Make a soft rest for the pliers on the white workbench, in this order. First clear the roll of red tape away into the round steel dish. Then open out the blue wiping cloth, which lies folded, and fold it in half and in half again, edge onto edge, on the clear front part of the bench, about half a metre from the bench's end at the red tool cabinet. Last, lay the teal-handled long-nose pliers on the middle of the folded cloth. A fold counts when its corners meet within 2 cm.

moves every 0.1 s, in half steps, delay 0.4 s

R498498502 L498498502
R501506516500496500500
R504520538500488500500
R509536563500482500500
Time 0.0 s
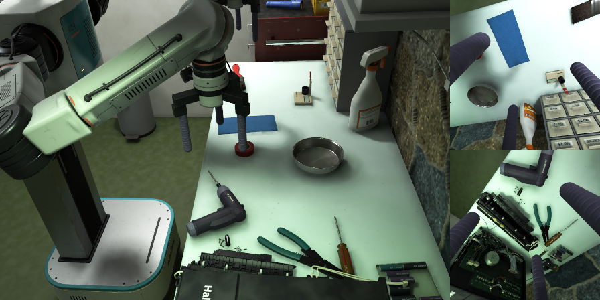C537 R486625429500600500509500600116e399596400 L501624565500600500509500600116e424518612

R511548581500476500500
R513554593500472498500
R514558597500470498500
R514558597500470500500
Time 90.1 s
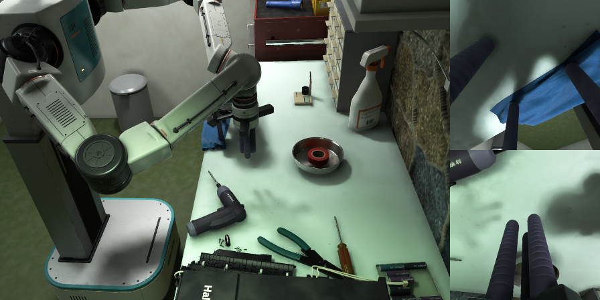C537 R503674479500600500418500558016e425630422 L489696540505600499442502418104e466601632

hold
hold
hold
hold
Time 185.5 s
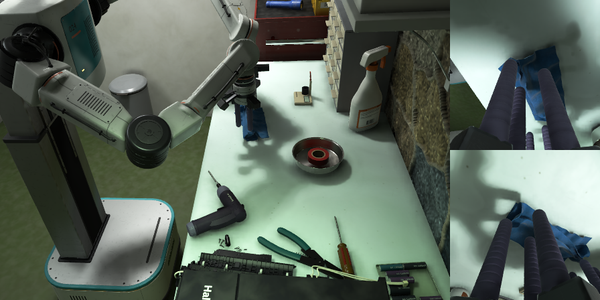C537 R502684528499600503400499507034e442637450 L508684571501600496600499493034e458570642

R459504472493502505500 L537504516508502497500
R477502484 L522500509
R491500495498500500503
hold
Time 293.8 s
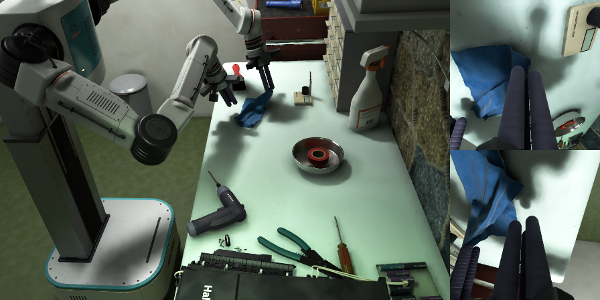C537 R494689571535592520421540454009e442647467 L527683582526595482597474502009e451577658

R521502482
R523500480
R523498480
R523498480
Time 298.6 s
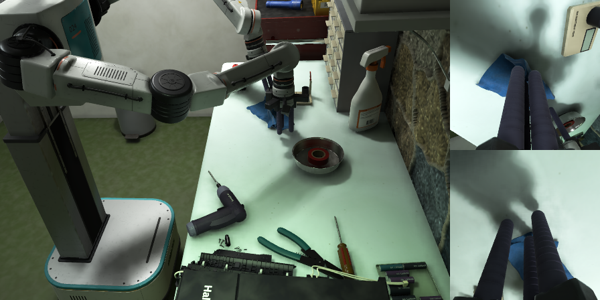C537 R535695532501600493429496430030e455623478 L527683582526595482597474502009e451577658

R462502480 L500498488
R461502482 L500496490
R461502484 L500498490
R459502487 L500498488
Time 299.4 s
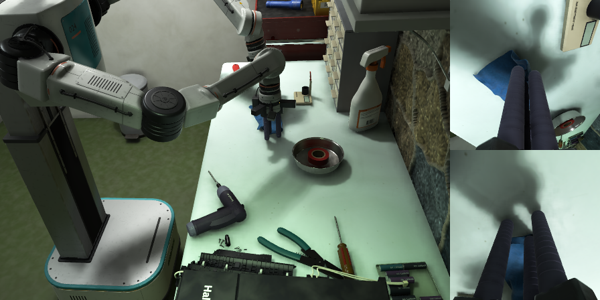C537 R522696527502600493429497430030e451627462 L528683579526595482597474502009e453577655

R458504493 L498498488
R460502492 L498498490
R463502494 L499498492
R477502496 L499498494
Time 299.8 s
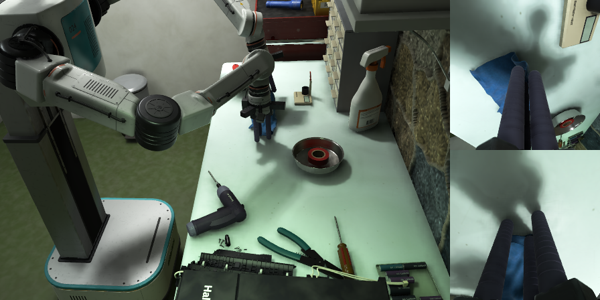C537 R514696526502600494429497430030e448629456 L529683576526595482597474502009e454577653

R489502498
hold
hold
R481502497 L493498495
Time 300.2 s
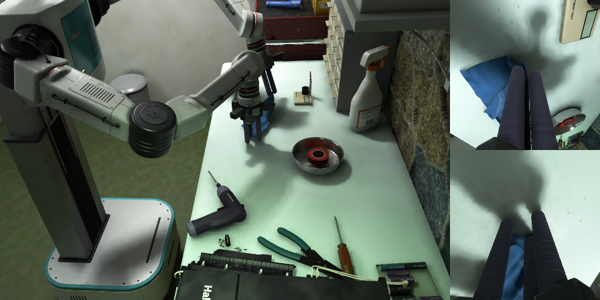C537 R508696525502600494429497430030e446629451 L529683575526595482597474502009e455576652

R465502498 L490498489
R459502499 L488498486
R458502501 L488498486
R460502501e488514490 L489498486
R459502499 L489498486
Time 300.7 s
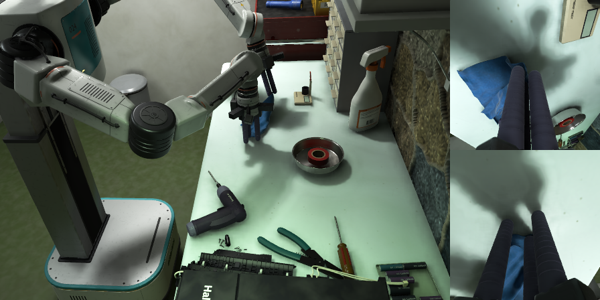C537 R505696525502600494429497430030e445630449 L528683574526595482597474502009e455576652

R459504499 L489500486e505508495
R460504501 L488500488e505508495
R460502501 L488500488
R464502500 L490498489
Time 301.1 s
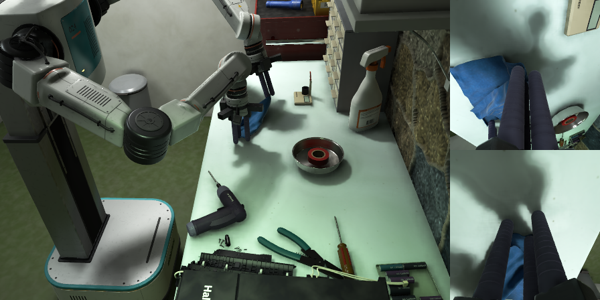C537 R497696526502600494429497430030e442632446 L526683571526595482597474502009e456575650

R475502498 L495498493
hold
hold
hold
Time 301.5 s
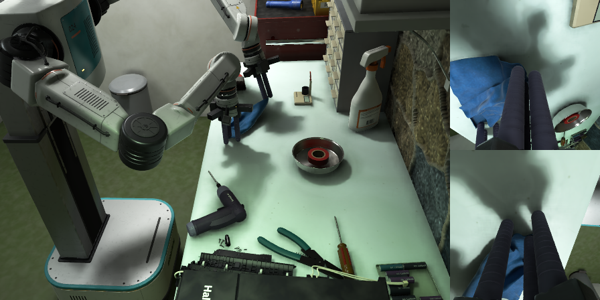C537 R489696526502600494429497430030e441632443 L524684568526595482597474502009e456575649

hold
hold
L500512500502500502500
L502526502503500506500
L504534501505498505500
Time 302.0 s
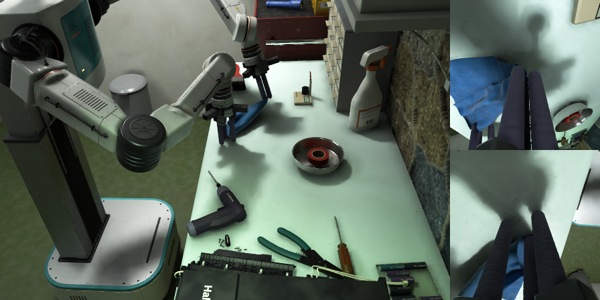C537 R487696526502600494429497430030e440632443 L524684568526595482597474502009e456575649

L506534501505498505500
L504530499505500505500
L504528501505500505513e513526482
hold
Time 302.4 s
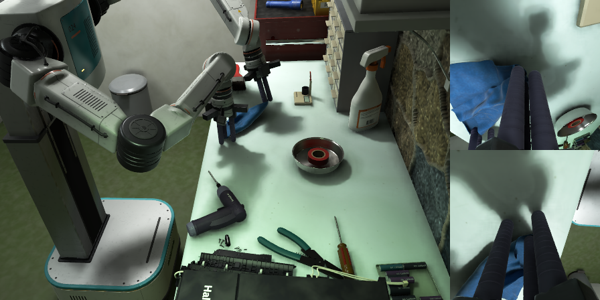C537 R487696526502600494429497430030e440632443 L525689568523596484597477502009e458577646

L500502502502498500521
L502490502
L505486503500500500500
L507476505503506504500
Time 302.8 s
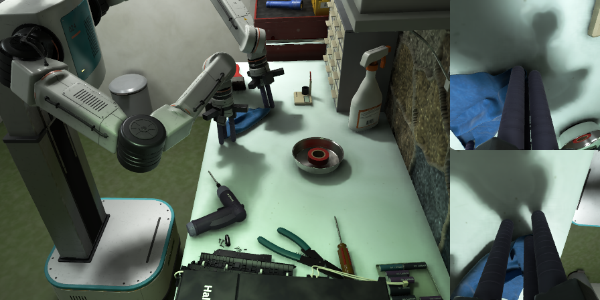C537 R487696526502600494429497430030e440633443 L526695568519597487598481501018e461581642

L505466507508514509500
L501458508508516511500
L498454512510518512506
L491450522512520514500e499492496
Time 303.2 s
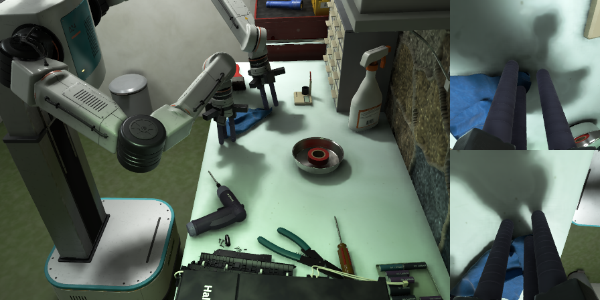C537 R487696526502600494429497430030e440633443 L527692569519598488598481500030e461580642

L487448529512520514510
L485456529510518512500
L488464522508516511500
L492478512
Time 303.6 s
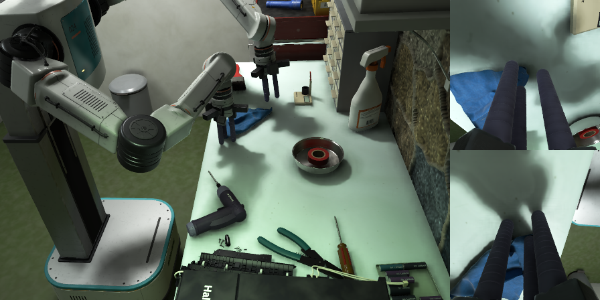C537 R487696526502600494429497430030e440633443 L527682572508599494598491485035e460577642

L496492503502502502500
hold
hold
R499502492500508500513
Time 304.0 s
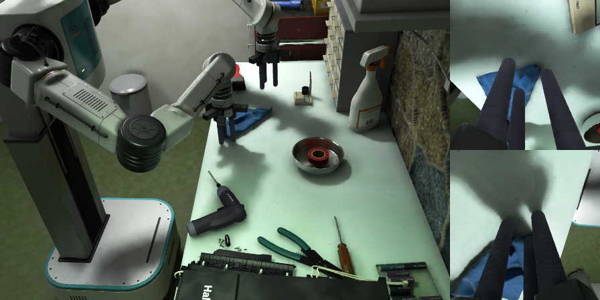C537 R487696526502600494429497430030e440633443 L525675577501600499597499474040e459574642

R498502486500514500527 L496500499500502500500
R497502482498514500500 L482504487500514500500
R495502483498514500529 L467506473500526500500
R495502483500516500500 L458508466502532500500
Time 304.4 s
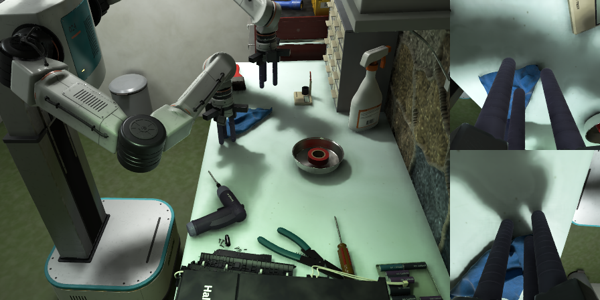C537 R487696526501600494427497431030e440633443 L525675577500600499597499474040e459574642

R493502483500516500514 L456510465500534500503e505512495
R493502481498516498500 L455510463500534500500e506516497
R493502483498516500514 L456510465500534500500
R491502481498516500500 L456510465500536500500
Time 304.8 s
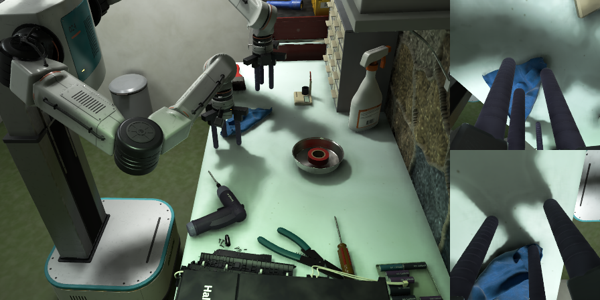C537 R487696522501600494420497440070e438633440 L519676573500600500591500458040e459574642

R489502482498516500514 L456512465500536500500
R489502482498516500500 L458512464500534500500
R489502486498514500500 L462514466500532500500
L469520471500530500500e512526486
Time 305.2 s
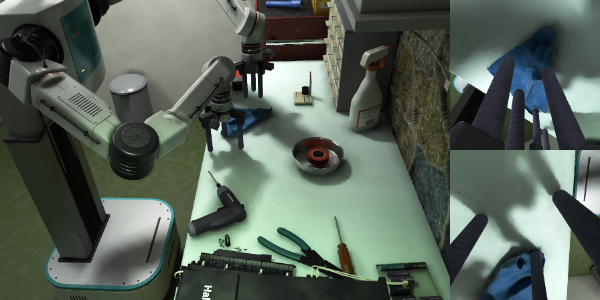C537 R486695519500600494414497450097e436634438 L510679565500600500576500435043e460576641

R497502494 L475522474500526500500
L480522477498524500500
L482520479498520500500
L488512488500512500500
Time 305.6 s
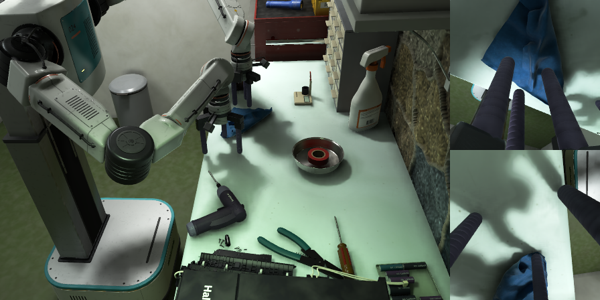C537 R484695516500600494409497458110e434635436 L502683557501600500558500418043e462578638

hold
hold
hold
hold
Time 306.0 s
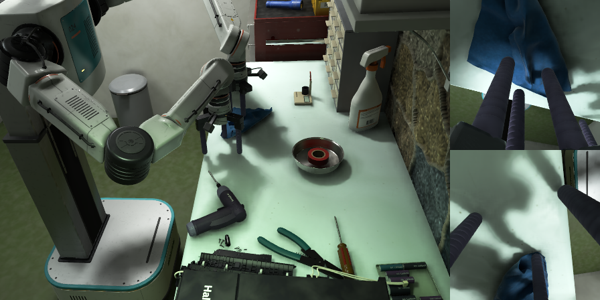C537 R484695516500600494409497458110e434635435 L498687553500600500545500411043e464581636

R498502498498502500500 L498514498
L498528498
L498530498
L500524498
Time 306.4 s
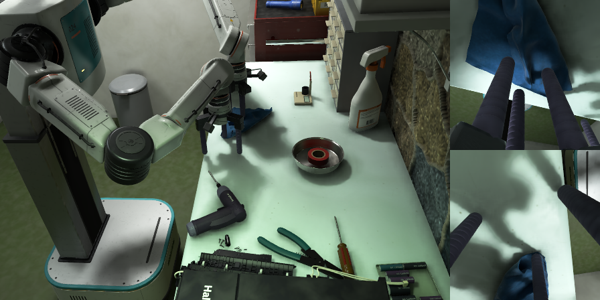C537 R484695516500600494409497458110e434635435 L498687553500600500545500411043e464581636

L498520500
L498516500500500500491
L498510498e503514495
L500502498500500500490e502514500
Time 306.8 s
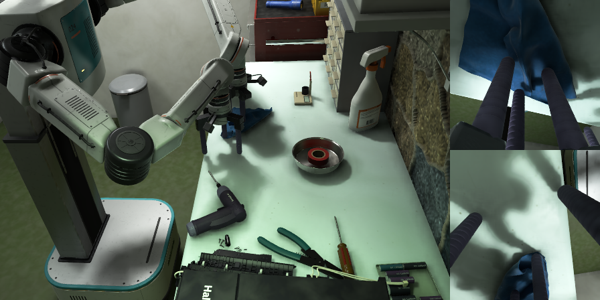C537 R484695516499600494409497458110e434635435 L498693553500600500545500411043e465584634

L500498498500500500490
L500498498500500500490
L500498498500500500490
L502498498500500498490
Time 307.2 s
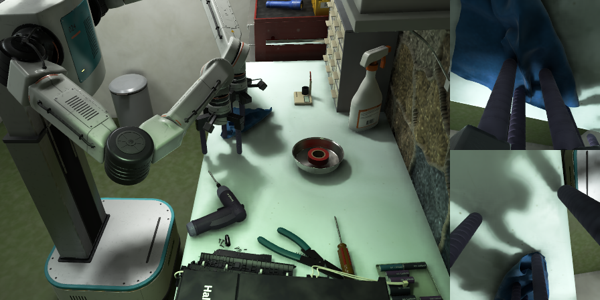C537 R484695516499600494409497458110e434635435 L498696553500600500545500411033e465586634

L502498498500500498492
L500498498500500500493
L498498500500500500495
L498498500500500500495
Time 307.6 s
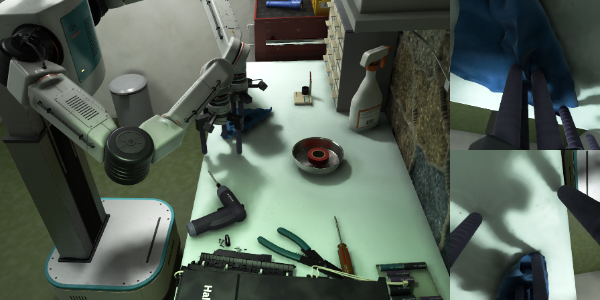C537 R484695516499600494409497458110e434635435 L499696552500600500545500411013e465587633

L498498500500500500495
L498496500500496500500
L500490500500474500500
L502484500500450500500
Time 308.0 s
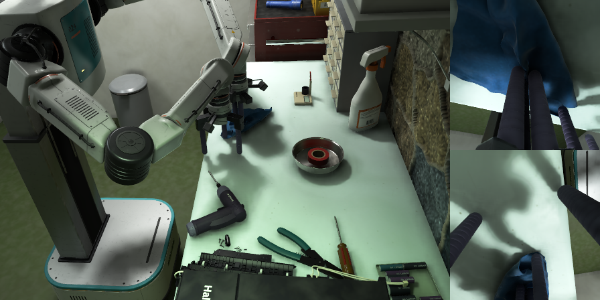C537 R484695516499600494409497458110e434635435 L499696552500600500545500411009e465587633

L502480500500440500500e499478492
L504474499500440500500e499480492
L508470499500446500500
L512464496500450500490
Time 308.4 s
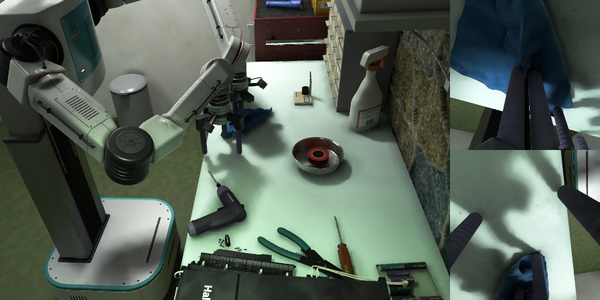C537 R484695516499600494409497458110e434635435 L499694552500600500562500421009e465583632

L510464496500452500500
L506476497500470500500
hold
hold
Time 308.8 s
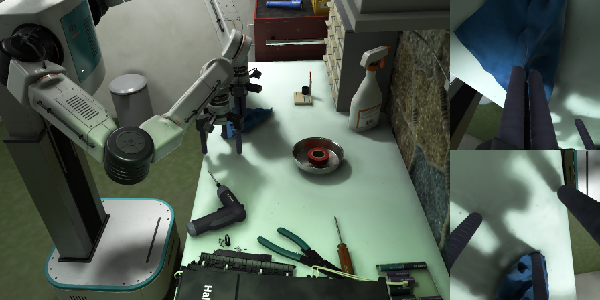C537 R484695516499600494409497458110e434635435 L501688551500600500589499454009e464577630

R498498500500500500500 L498498500500500500500
L498498500
hold
hold
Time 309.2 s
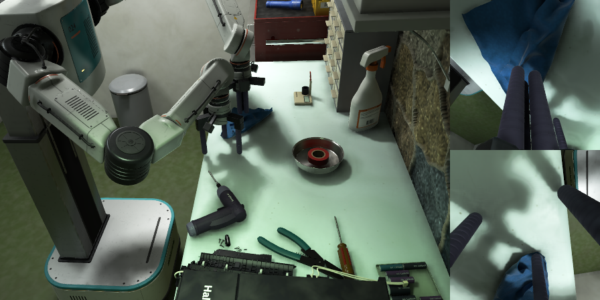C537 R484695516499600494409497458110e434635435 L502685551500600500594500466009e464574629

hold
hold
hold
hold
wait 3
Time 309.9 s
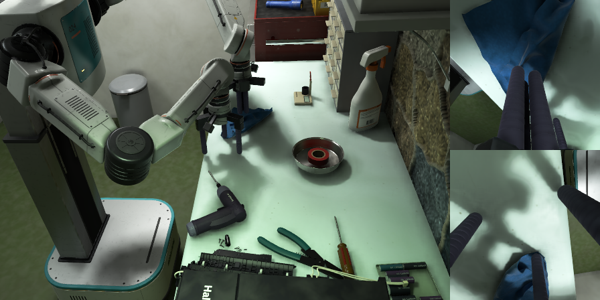C537 R484695516499600494409497458110e434635435 L502685551500600500594500466009e464574629

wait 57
R496484503515518508493
R495470507531538517472
R496470513536546520500
R496476523538546520460 L496498501500502500517
R498482535538544520468 L482500501500516502500
R501486542538544520460 L468502501499532504540
R504488546538544520468e463550510 L462502502499538506539
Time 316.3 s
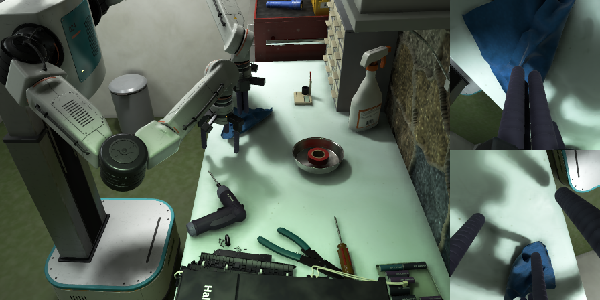C537 R484691518490599514402493479082e429640433 L502685551500600500594500466009e464574629

R503492544536542518476e467532499 L464502504499534506500
R503502542524530512500e484516499 L478502502501520504500
R502512538513516506500e499508506 L490500502500508502500
R501518532507506503500e504508513
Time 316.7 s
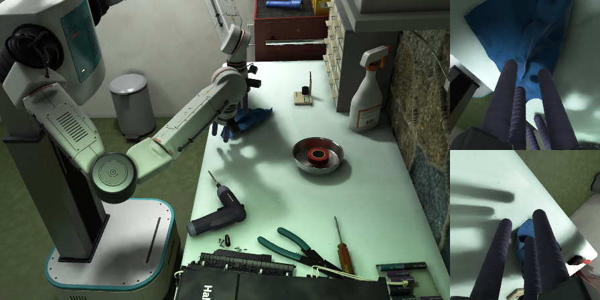C537 R484688526486588545403479509018e420652434 L496685551497600500586502448050e464575631

R500522526 L498500502
R499522516 L498516498
R497520509 L497534494
L497536492e510530488
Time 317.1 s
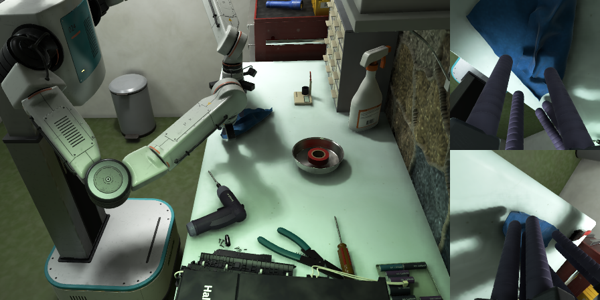C537 R485690534488581558407471521010e418655435 L494686551495600500580504440050e464576632

R500502500 L499530496
L500524500
L498520500
L498510500
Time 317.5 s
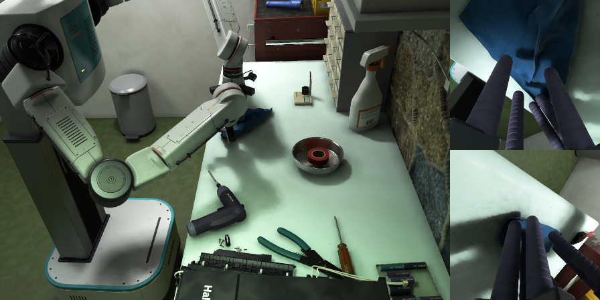C537 R485694537488580558407471521010e418656437 L493692550495600500580504441050e465579630

L498502500
hold
hold
L502502500500500500490
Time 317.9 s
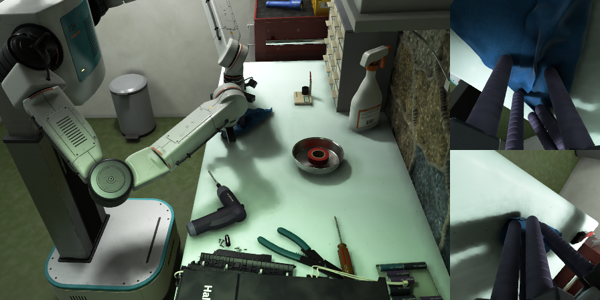C537 R485694536488580558407471521010e418656437 L494696550496600500580504441050e466582629

L504502497502500500490
L505502495502500502490
L505502495502500502490
L505502495500500502490
L506502497500500502490
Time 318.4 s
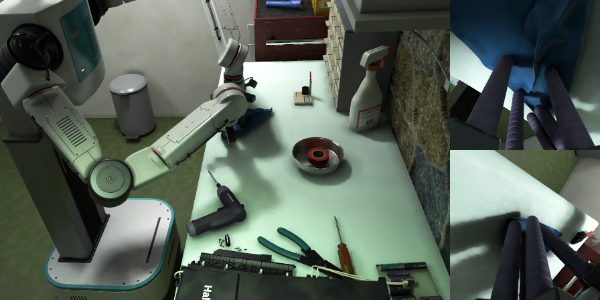C537 R485694537488580558407471521010e418656437 L494696550496600500580503441043e466582628

L506502497502500502490
L505502495502500502490
L505502495502500502490
L504502497
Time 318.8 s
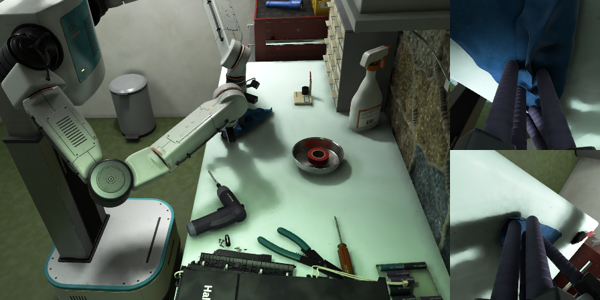C537 R485694536488580558407471521010e418656437 L496696548495600500580504441023e466582627

L502502498502500500500
hold
hold
L498502500502500502495
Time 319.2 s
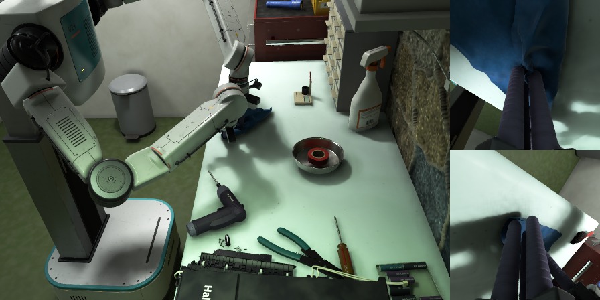C537 R485694536488580558407471521010e418656437 L498696547494600502580506441010e467583624

L498502500502500502495
L498502500500500500495
hold
hold
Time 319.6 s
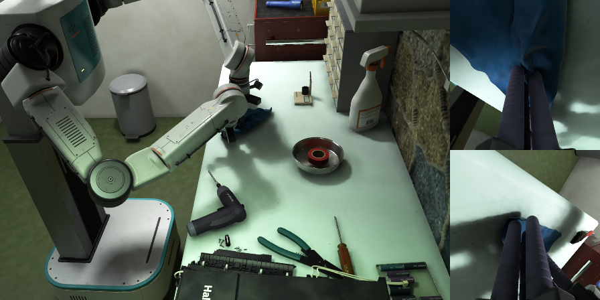C537 R485694536488580559407471521010e418656437 L498696547494600502580506441009e467583624

hold
hold
hold
L500488500500500498500
L504476499499500496500e497494507
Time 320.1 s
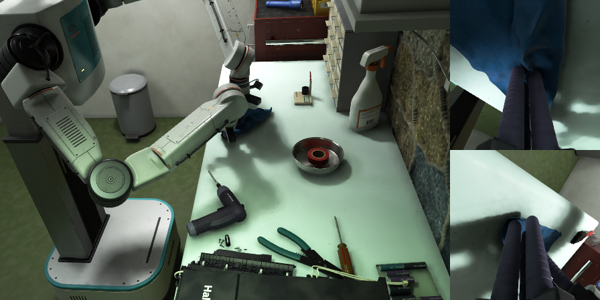C537 R485694536488580559407471521010e418656437 L498696547495600502580506441009e467583624

L508468499499500494500
L510466498497498494500
L515468493496484499500
L519472491495470505500
L522476488494458511500
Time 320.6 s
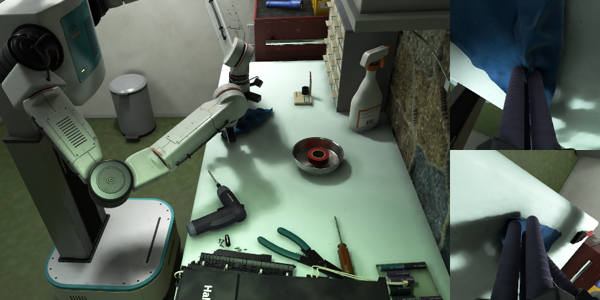C537 R485694536488580559407471521010e418657437 L499692547497600501580503441009e466581625

L526480486494452513500e506510485
L528488483496448515500e509518478
L527498481499448516500
L525508480499448516500
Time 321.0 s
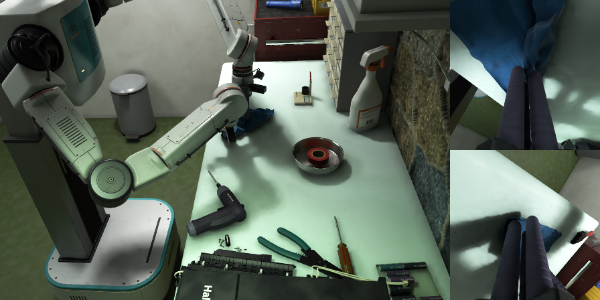C537 R485694536488580558407471521010e418657437 L503686545494600497591504458009e466578625

L521514482501448516500
L522516484503450516500
L520516485502458514500
L511512490501476508500
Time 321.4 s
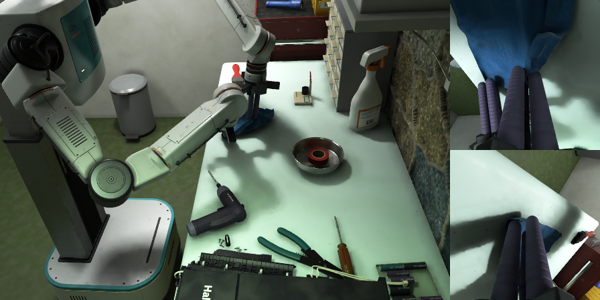C537 R485694536488580558407471521010e418656437 L510686540484598491599516497009e467581619

hold
L496498503500498500500
hold
hold
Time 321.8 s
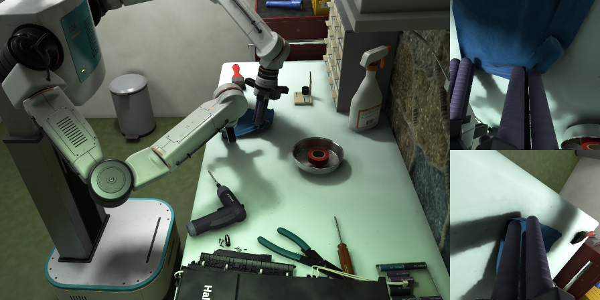C537 R485694536488580558407471521010e418656437 L514689537477597487593525526009e469585612

L502508500e503522495
L506520497
L506524497
L506520497500500498511
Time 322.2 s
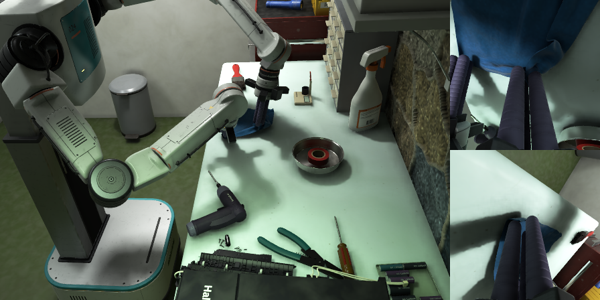C537 R485694536488580558407471521010e418656437 L514689537477597487593525527009e469585612

L504510497
L506498501500500500519
L512490500
L518486497500502498500
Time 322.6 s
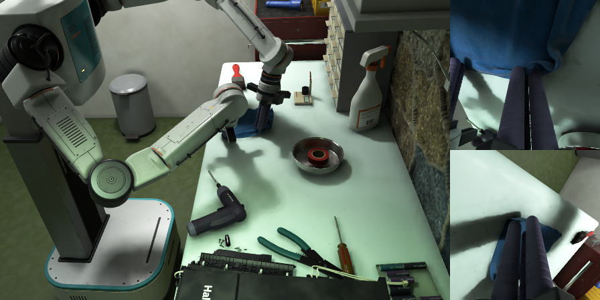C537 R485694536488580558407471521010e418656437 L515694536477597487593525527009e469589611

L522478498501508494500
L527468502503514491500
L528462508504520489500
L527460518504524487500
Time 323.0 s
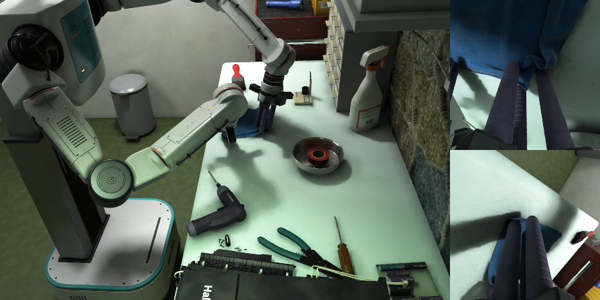C537 R485694536488580558407471521010e418656437 L518693536478597487593525526028e470590609

L522460537504526485500
L517460556505530483500e495474541
L513462567505532483500
L511462565505530483500
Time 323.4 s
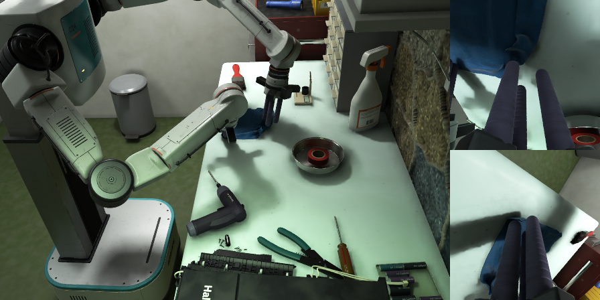C537 R485694536488580558407471521010e418656437 L524685537484598492598517513028e469586607

L509468555504524487500
L507476541503518491500
L504488522503510493500
hold
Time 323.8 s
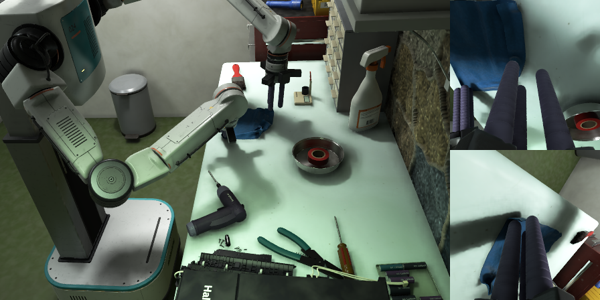C537 R485694536488580558407471521010e418656437 L528677550496600498599504491028e467578618

L498498500500500500500
hold
R498498500496502499500 L496500503500502500500
R501486494484510499500 L486508512502512500500
